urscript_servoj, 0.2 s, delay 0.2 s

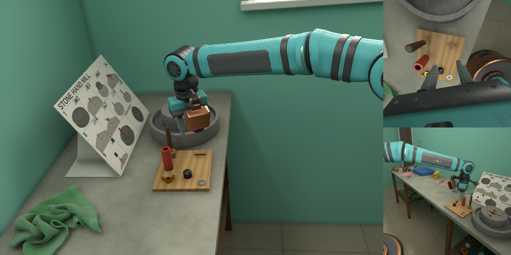R joints 12 10 91 0 78 -142, 748 -147 127, 0 -1 -100, -77 -64 0, 44. Camera 305 755 736, 38 -77 -51, -92 -38 -10
servoj([0.2087, 0.1817, 1.5857, -0.0075, 1.3661, -2.4766])
rq_move(153)

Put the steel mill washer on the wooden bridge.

servoj([0.0876, 0.0860, 1.8082, -0.0007, 1.2504, -2.5381])
